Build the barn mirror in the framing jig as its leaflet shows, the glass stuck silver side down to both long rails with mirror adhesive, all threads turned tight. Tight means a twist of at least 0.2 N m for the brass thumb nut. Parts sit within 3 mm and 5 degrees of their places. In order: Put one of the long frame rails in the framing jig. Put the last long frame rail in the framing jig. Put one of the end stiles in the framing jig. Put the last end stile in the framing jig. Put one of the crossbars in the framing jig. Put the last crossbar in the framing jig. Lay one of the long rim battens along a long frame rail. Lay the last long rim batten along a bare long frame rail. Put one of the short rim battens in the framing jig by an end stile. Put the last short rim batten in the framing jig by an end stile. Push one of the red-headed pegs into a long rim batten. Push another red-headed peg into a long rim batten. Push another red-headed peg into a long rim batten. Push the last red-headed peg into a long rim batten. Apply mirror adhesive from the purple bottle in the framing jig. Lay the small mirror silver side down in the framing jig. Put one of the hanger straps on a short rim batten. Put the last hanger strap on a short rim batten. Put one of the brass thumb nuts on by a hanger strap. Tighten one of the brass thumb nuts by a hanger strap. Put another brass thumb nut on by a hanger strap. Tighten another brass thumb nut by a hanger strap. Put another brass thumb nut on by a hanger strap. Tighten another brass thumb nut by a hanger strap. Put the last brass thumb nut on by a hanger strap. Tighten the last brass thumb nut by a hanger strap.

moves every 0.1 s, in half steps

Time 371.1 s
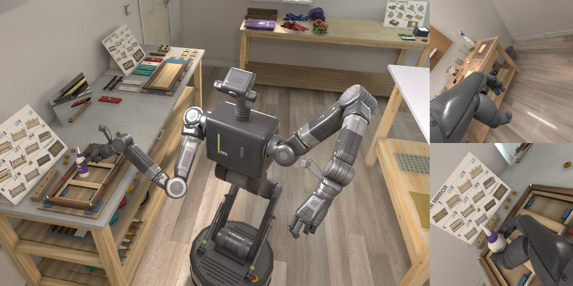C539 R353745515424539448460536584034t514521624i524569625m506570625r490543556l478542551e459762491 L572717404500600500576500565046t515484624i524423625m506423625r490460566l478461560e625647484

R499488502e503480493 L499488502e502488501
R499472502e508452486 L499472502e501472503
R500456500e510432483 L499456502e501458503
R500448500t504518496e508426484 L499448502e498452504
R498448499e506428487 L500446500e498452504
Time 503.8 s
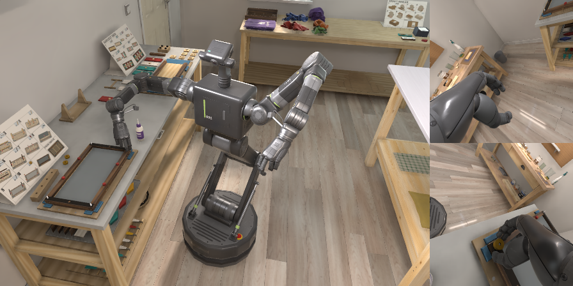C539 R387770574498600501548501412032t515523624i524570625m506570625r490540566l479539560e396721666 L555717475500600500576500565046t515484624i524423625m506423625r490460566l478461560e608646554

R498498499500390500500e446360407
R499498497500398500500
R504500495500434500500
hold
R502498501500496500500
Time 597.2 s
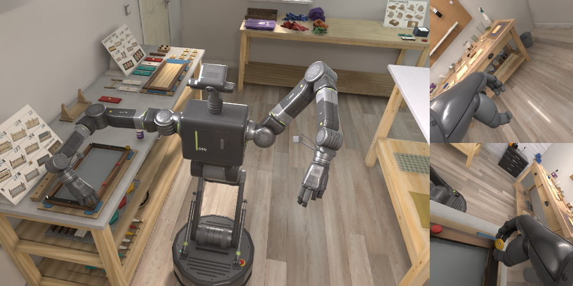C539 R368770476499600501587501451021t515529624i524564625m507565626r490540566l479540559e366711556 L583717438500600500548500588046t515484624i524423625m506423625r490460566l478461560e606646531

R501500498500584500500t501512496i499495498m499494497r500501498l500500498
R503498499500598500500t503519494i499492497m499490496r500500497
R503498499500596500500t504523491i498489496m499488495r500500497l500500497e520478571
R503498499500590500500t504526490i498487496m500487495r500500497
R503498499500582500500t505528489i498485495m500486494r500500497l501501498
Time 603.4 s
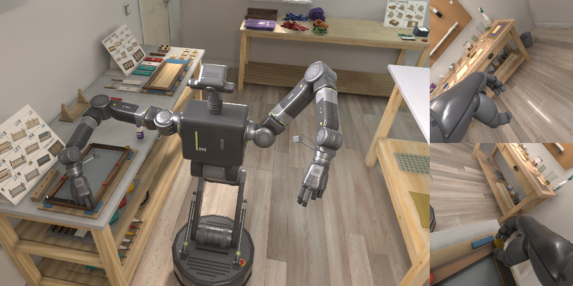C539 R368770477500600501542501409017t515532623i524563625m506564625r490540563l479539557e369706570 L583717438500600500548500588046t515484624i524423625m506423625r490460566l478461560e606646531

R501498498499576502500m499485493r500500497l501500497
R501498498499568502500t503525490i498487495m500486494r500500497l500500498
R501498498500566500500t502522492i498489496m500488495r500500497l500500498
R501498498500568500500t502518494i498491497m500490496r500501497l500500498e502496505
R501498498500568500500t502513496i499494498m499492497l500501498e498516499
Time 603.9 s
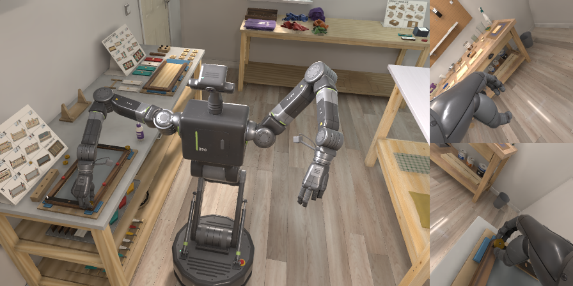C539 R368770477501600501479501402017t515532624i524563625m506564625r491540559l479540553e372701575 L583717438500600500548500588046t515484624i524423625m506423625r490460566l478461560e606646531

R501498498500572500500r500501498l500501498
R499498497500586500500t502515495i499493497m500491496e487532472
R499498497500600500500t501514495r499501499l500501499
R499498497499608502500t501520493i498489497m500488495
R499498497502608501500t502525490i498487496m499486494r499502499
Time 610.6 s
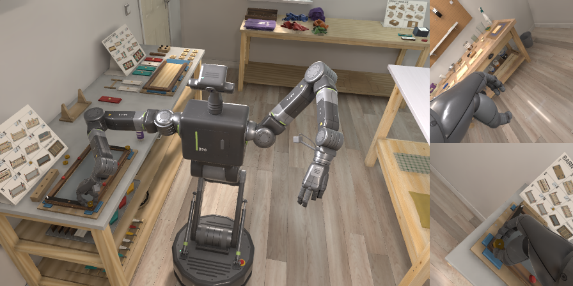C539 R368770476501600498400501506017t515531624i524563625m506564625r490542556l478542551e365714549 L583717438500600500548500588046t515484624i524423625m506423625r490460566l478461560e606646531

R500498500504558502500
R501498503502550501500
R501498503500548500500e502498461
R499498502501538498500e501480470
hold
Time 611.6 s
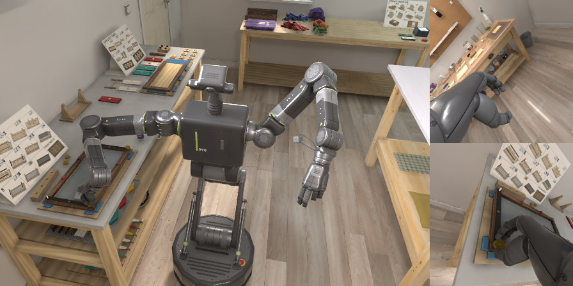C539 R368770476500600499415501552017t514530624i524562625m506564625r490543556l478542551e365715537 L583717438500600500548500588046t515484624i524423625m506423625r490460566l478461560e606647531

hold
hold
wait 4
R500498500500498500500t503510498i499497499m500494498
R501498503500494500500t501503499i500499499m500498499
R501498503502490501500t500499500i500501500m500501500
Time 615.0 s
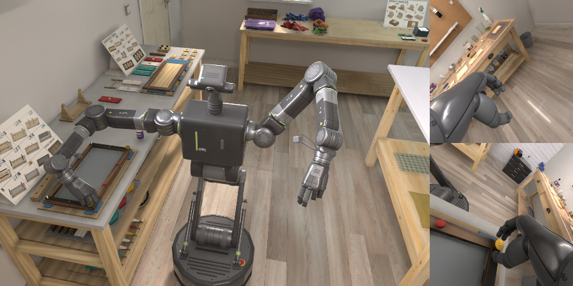C539 R368770477501600498593499462031t515524624i523570626m506570625r490540566l479540559e366712555 L583717438500600500548500588046t515484624i524423625m506423625r490460566l478461560e606647531

R502500496504506502500t500505500i500494500m500495500
R502500496504512502500t500505500i500493500m500495500
R502498496502524501500t500505500m500495500
R500500500502558501500t500504499i500497499m500498499
R500500500500588500500t501513496i499494497m500495497r500500498l500500498
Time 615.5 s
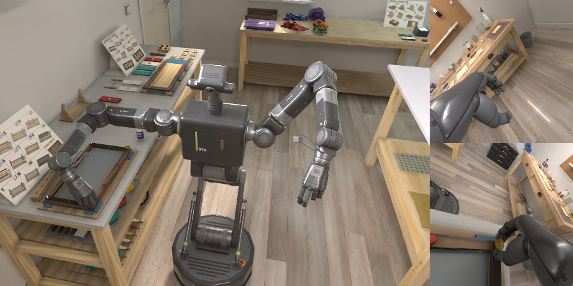C539 R368771476500600501576501435019t514529624i524563626m506565625r490540566l479540559e366711560 L583717438500600500548500588046t515484624i524423625m506423625r490460566l478461560e606647531

R500498500500598500500t502520493i499490496m499492496r500500497
R501498498500596500500t504522492i498488496m499490496r500500497l500500497
R499496497499588502500t505524491i498486495m499487495r500500497
R500496496497578501500t505521493i497488496m500489496r500500497l501501498
R499496497498570499500t505517494i497489496m500491496r500500497l501501498
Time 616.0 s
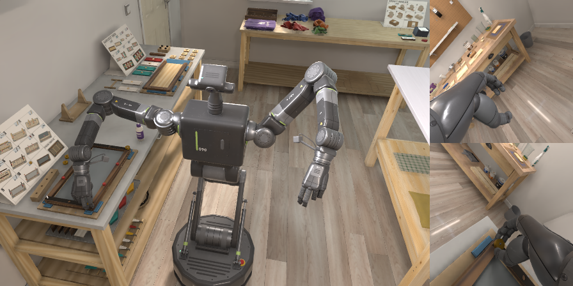C539 R368771477500600501508501400016t513532624i524562625m506564624r490540561l479540555e371704574 L583717438500600500548500588046t515484624i524423625m506423625r490460566l478461560e606646531

R501496498500568500500t505516495i498490497m500493497r500500497l500501498e507490514
R501498498500570500500t505513496i498492498m500494498l500500498
R499498497500570500500r500501497l500500498e497514501
R499498497500574500500t504511497m500494498l500501498
R499498497502588501500i498491497l500501498e484528468
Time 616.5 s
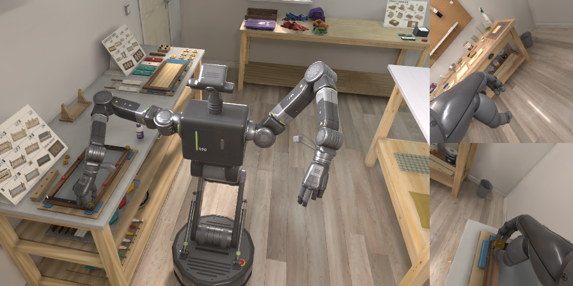C539 R368770476501600500453501412017t514531624i524563626m506564625r490541557l479541552e371705574 L583717438500600500548500588046t515484624i524423625m506423625r490460566l478461560e606646531

R499498497502600501500r500501499
R498498499500608500500
R498498499500610500500r499501499
R498498499502612501500
R500498500502606501500t505515495i498491497r500501499
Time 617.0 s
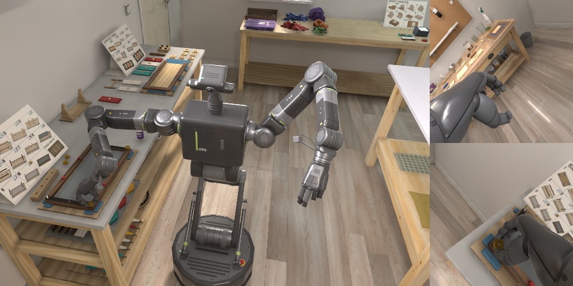C539 R368770476501600499400501497017t512530624i524562625m506563624r490542556l478542551e366713554 L583717438500600500548500588046t515484624i524423625m506423625r490460566l478461560e606647531

R501498498502584501500t507517495i498491497
R501498498502562501500
R500498500503552499500t508517495i498490497
R500498500503550499500t509517495e501492459
R500498500503538499500e501482470
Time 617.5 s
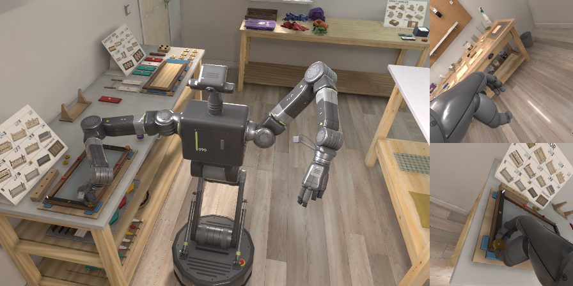C539 R368770476500600500413500548017t512530624i524562625m506563624r490543556l478542551e365716538 L583717438500600500548500588046t515484624i524423625m506423625r490460566l478461560e606646531

hold
R500498500500504500500
Rt510516495i498491497
Rt509515495m500496498
Rt504507498i499496499m500498499
R500498500500498500500t499500500i501500500m500501500
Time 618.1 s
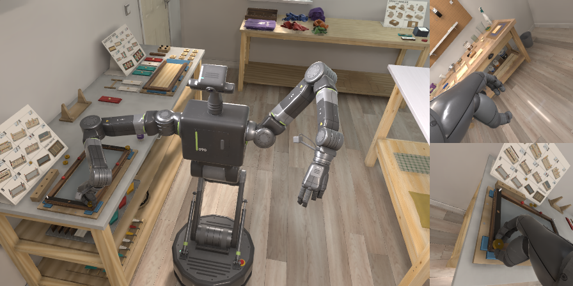C539 R368770476500600500414500551018t512530624i524562625m506563624r490543556l478542551e366715537 L583717438500600500548500588046t515484624i524423625m506423625r490460566l478461560e606646531

R500498500500492500500t500499500i500501500
R501498498500488500500t500499500i500502500m500502500
R501498498501462498500t501499500i499502500m500503500
R501498498501424498500t501497500i500503500m500504500
R500498500500398500500t502496500i500505500m500504501r500498503l500499501
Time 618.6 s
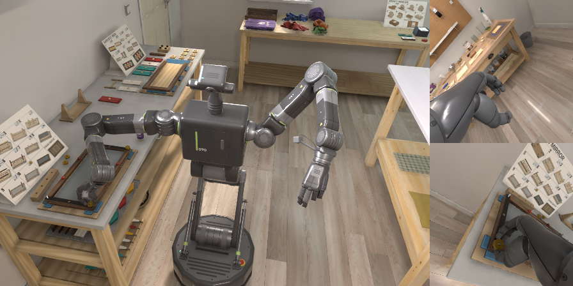C539 R368770476501600500405501532023t512527624i524565625m506566624r490543556l478542551e365714543 L583717438500600500548500588046t515484624i524423625m506423625r490460566l478461560e606646531

R502498501497390501500t502497500r500498506l501498505
R502498501498388499500t502498500r500499504l500499504
R503500499500390500500i500501500m501501500r500500506l500499502e521486609
R501498498498394499500l500500502
R502498496498398499500r500500504
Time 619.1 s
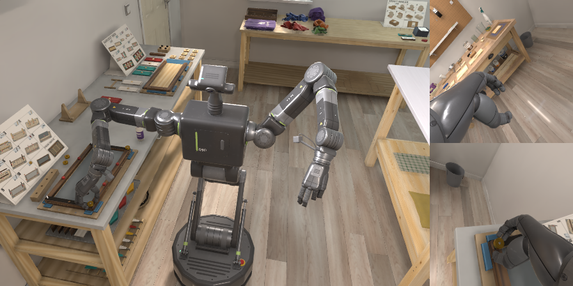C539 R368771477501600501427501432031t514524624i524570625m506569625r490541564l478540556e369710570 L583717438499600500548500588046t515484624i524423625m506423625r490460566l478461560e606647531

R499498497498406499500e519470550
R499498497498416499500l500500502e511462523
R499498497498426499500
R499500497498432499500
R497496497498432499500l501500501
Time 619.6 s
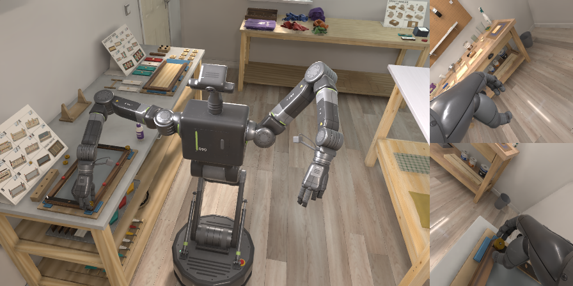C539 R368771477500600501487501401031t514524624i524570625m507570625r490541566l478540558e372704576 L583717438500600500548500588046t515484624i524423625m506423625r490460566l478461560e606646531

R499498497498430499500
R502498496498426499500
R502498496498416499500l500499501
R502498496500406500500
R502500496500396500500
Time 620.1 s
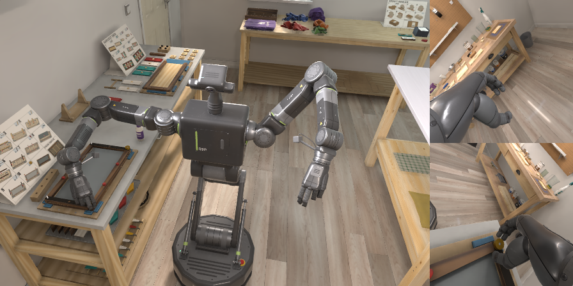C539 R368770477500600500553500415031t514524624i524570625m507570625r490541566l479539559e368709567 L583717438500600500548500588046t515484624i524423625m506423625r490460566l478461560e606646531

R502500496500394500500
R502498496500424500500
hold
R502498501502494501500
hold
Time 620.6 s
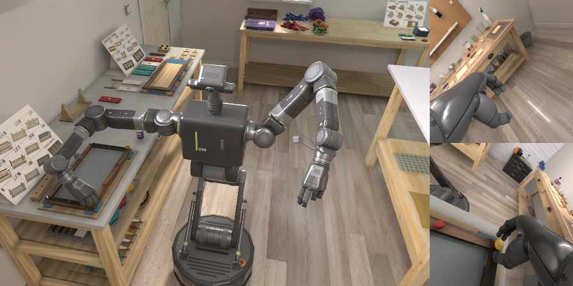C539 R368770476500600500592500462031t514524624i524570625m507570625r490541566l479539560e366712554 L583717438500600500548500588046t515484624i524423625m506423625r490460566l478461560e606646531

Rt501501500i500498500m500499500
Rt501504500i500495500m500495500
R499500497499502502500i500495500
R499498497499506502500t500504500i500495500m500495500
R500498500502512501500t500503500i500495500m500495500
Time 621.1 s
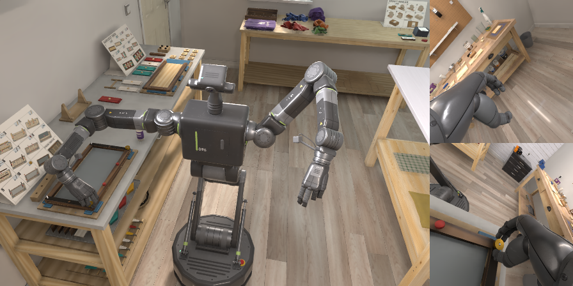C539 R368770476500600500592500460022t515527624i524564626m507565625r490541566l479539560e366712555 L583717438500600500548500588046t515484624i524423625m506423625r490460566l478461560e606646531

R500498500502526501500t500503500i500495500m500495500
R501498498500542500500i500498499m499498499
R500500500500552500500t501516495i498493497m499492496r500500498l500501498
R500500500500556500500t503528489i497487495m499486493r500500497l501500497
R499498497500554500500t504532486i497485494m499482491l501500497
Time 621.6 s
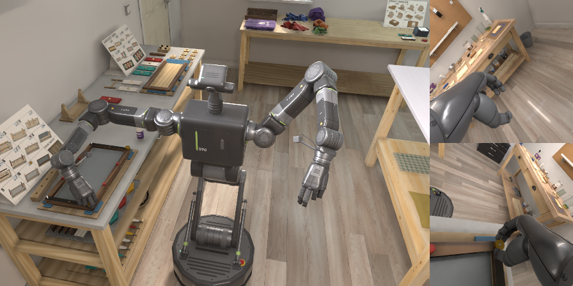C539 R368770477500600501571501430016t513531623i523561625m506564625r490541564l479539558e367709564 L583717438500600500548500588046t515484624i524423625m506423625r490460566l478461560e606646531

R499498497500554500500t506530487r500500497l501500497e511492543
R497498497499544502500t508531487i498485495m499480491r500500497
R497498497497530501500l500500498
R497498497498522499500t511530487r499500497l500500498
R497498497500520500500
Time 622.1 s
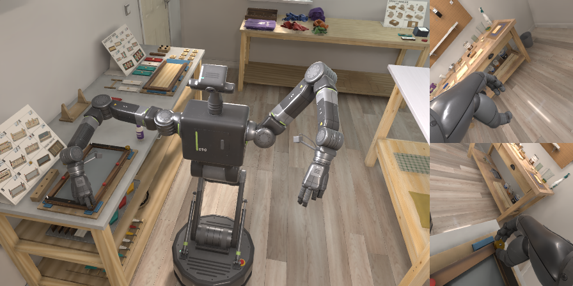C539 R368770477500600500544500410014t509532623i525558625m506564625r490540560l479539554e369708571 L583717438500600500548500588046t515484624i524423625m506423625r490460566l478461560e606647531

R497498497502520501500t513531486m499480490r500501497l500501498
R497498497499520502500
R497498497499520502500
R497498497500520500500t514531486i496486494r500501499l500501499
R496498498500520500500
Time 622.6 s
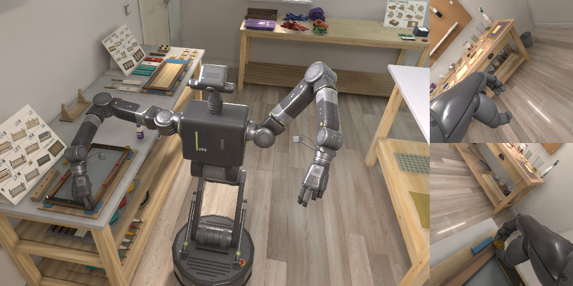C539 R368770477500600500528500404014t510532623i525559625m508564625r490541557l479541552e370706573 L583717438500600500548500588046t515484624i524423625m506423625r490460566l478461560e606647531

R496498498502520501500
R496498498502520501500t515531486r499501499l500501499
R496498498499518502500
R496498498499514502500
hold
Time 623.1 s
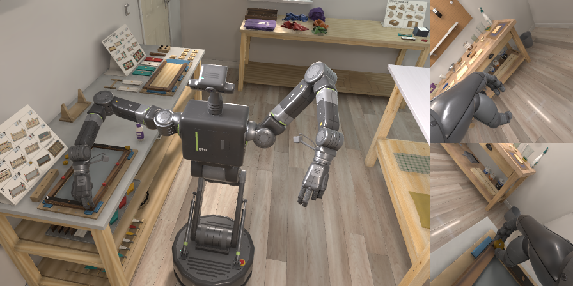C539 R368770476500600500515500401015t512532623i525559625m508564625r490543556l478542551e371705575 L583717438500600500548500588046t515484624i524423625m506423625r490460566l478461560e606647531

hold
R496498498500498500500t513527489i496487495m498482492
R498498499500496500500t506512497i498494498m499492497
R498498499502496501500t499500500i500501500m500501500
R496498498502494501500t500499500i500501500
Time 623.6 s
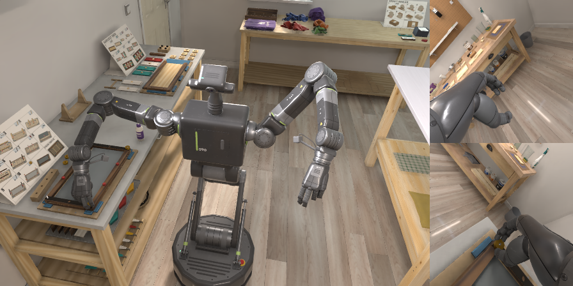C539 R368770477500600500516500401017t512531624i525560625m507565626r490543556l478542551e371705574 L583717438500600500548500588046t515484624i524423625m506423625r490460566l478461560e606647531

R496498498500492500500t500498500i500501500m500501500
R499500497500492500500t501498500i500501500m500501500
R499500497500494500500t500496499i499504499m500503499
R499500497500494500500t502494500i500509499m500507499r500497503l500499501
Rt502495501i499510500m499505500r500498506l501498505
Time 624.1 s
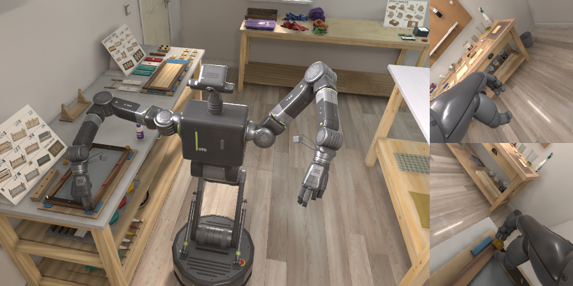C539 R368770477501600500521500402025t512527623i525565625m508569625r490542556l478542551e371705574 L583717438500600500548500588046t515484624i524423625m506423625r490460566l478461560e606647531

Rt502497501i498506500m499501500r500499505l500498504
Ri498501501r500500503l501499506
Rt501500500r500500502
R501496498i500498500r500500502l501499504
R501484498r500500502l500500502
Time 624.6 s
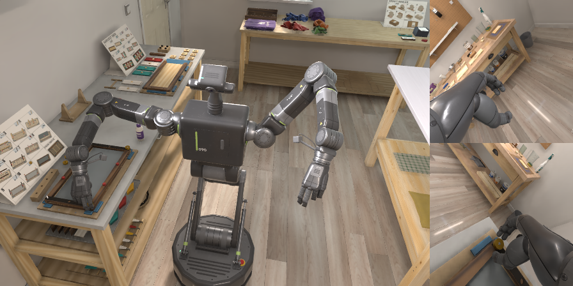C539 R368770477500600500523500403033t514523624i524571626m507571625r490540563l479539558e371705574 L583717438500600500548500588046t515484624i524423625m506423625r490460566l478461560e606647531

R501470498502504501500r500500502l500500501
R501460498502514501500r500500502
R501458498500524500500r500500502
R503472499500532500500
R501486498500536500500
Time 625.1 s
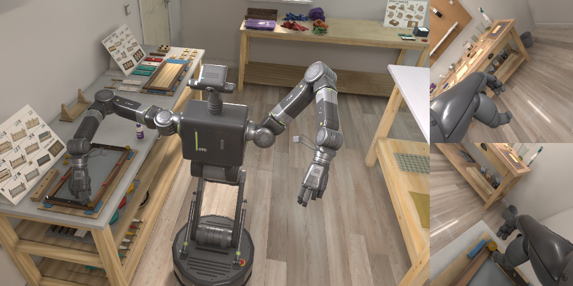C539 R368762477500600500507500400033t514523624i524570625m507571625r490540566l478539559e372704576 L583717438500600500548500588046t515484624i524423625m506423625r490460566l478461560e606647531

R502496496500536500500
R502498496500536500500e503500508
R502496496500536500500
R501496498502536501500
R501498498502536501500
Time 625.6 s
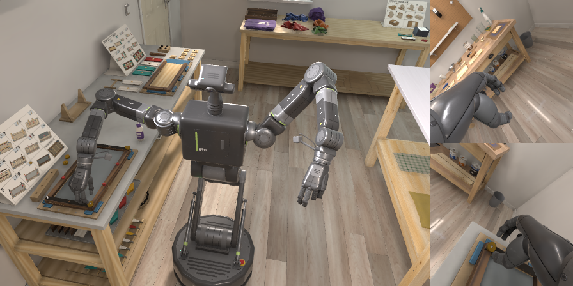C539 R368761477500600500474501403033t515523624i524570625m507571625r490540566l478539559e372703577 L583717438500600500548500588046t515484624i524423625m506423625r490460566l478461560e606647531

R501498498500538500500
R501496498500538500500
R501496498500536500500
R502496496500536500500
R502498496500536500500
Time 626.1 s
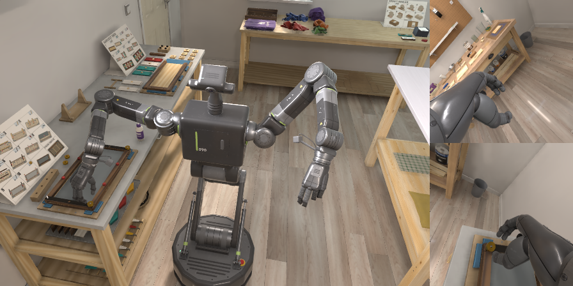C539 R368760477500600500446500416033t515523624i524570625m507571625r490540566l478539559e371703575 L583717438500600500548500588046t515484624i524423625m506423625r490460566l478461560e606647531

R499498497502538501500
R501496498502536501500
R501496498500536500500
R501498498500536500500
R501498498502528501500
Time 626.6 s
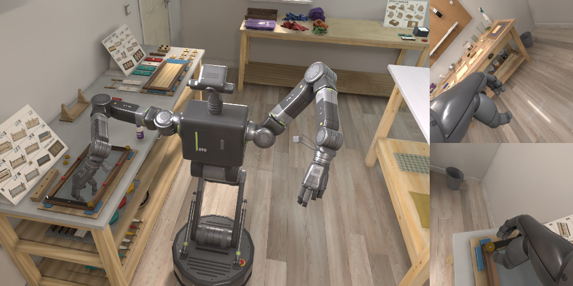C539 R368760477500600500419500441033t515523624i524570625m507571625r490540566l478539559e369706568 L583717438500600500548500588046t515484624i524423625m506423625r490460566l478461560e606647531

R502498496502520501500
R502498496500512500500
R501498498500504500500
hold
hold
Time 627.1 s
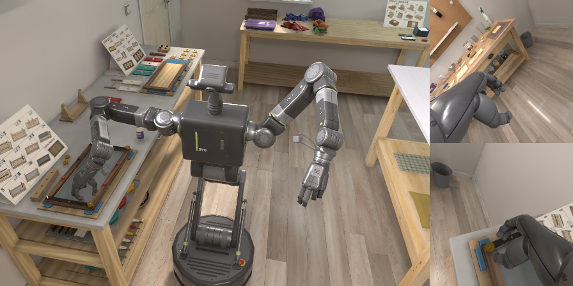C539 R368759477500600500414500449033t515523624i524570625m507571625r490540566l478539559e368707566 L583717438500600500548500588046t515484624i524423625m506423625r490460566l478461560e606647531

Ri500501500
Rt500496501i499506501m499496498
Rt500486502i497517502m498483487
Rt500474501i494525501m499474469
Rt501471498i493526498m501479461
Rt501480496i495517496m501491470
